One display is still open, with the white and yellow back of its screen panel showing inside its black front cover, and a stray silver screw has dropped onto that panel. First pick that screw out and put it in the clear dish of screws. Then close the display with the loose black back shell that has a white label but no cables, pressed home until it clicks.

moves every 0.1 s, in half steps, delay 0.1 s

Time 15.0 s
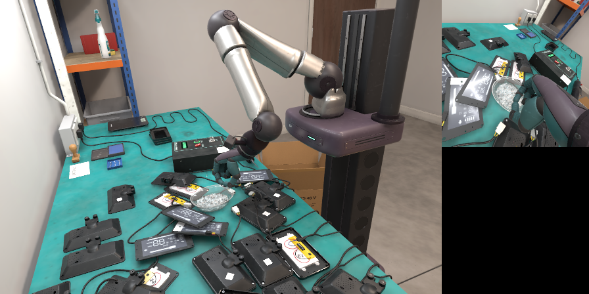C524 R492616441482597483432500574000t518539606i519552607m507543570r490541562l479540556e503508495

R468526534
R486514518499500501500
hold
hold
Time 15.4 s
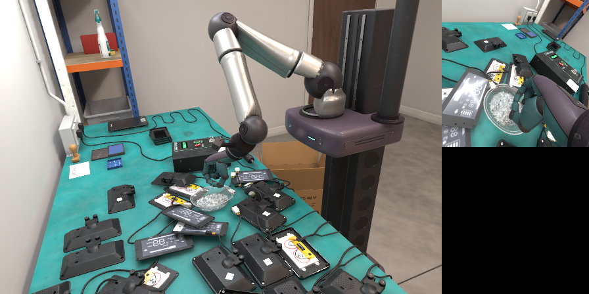C524 R486620447481597483432500574000t518539606i519552607m507543570r490541562l479540556e503509498

R501498501
hold
R499510499t500503499i501497499
R493530495
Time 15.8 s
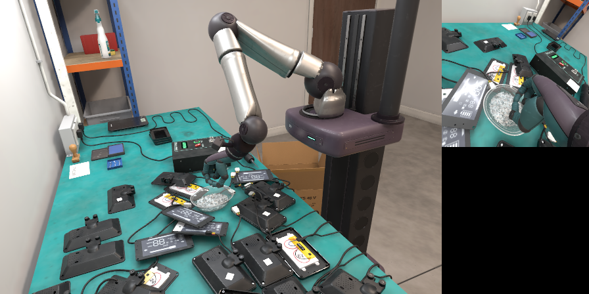C524 R486620447481597482432500574000t518539606i519552607m507543570r490541562l479540556e503509498

R489546494500502500500t500504498
R492550494i500497498
R496546498
R499540499e481540488
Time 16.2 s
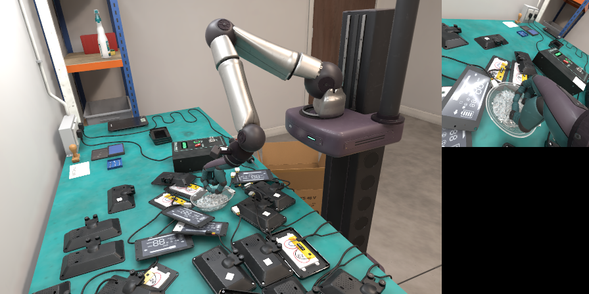C524 R484627446481597483433500574000t517539606i519552607m507543570r490541562l479540556e499516495

R501532501t500502499i500498499e486532491
Rt501500500i501500500e492520497
Rt500498500i500502500
Rt500495500i500505500
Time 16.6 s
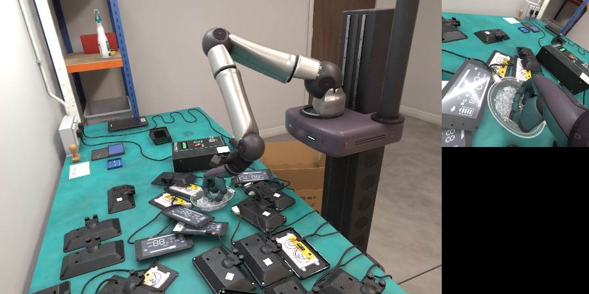C524 R484632446481597483433500574000t517539606i520552607m507543570r490541562l479540556e497520494

Ri500507500
Rt500498500i499505500m500500502r500500502l500500502
Rm500500503
Rm500500503r500500502
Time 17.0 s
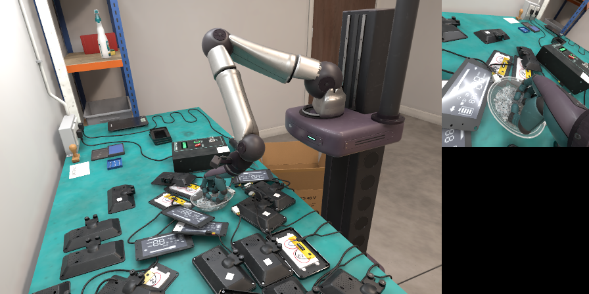C524 R484632446481597483433500574001t517535606i519559607m507543571r490541563l479540557e497520494

Rm499500502r500500502l500500501
Rm499500502
Rl500499501
hold
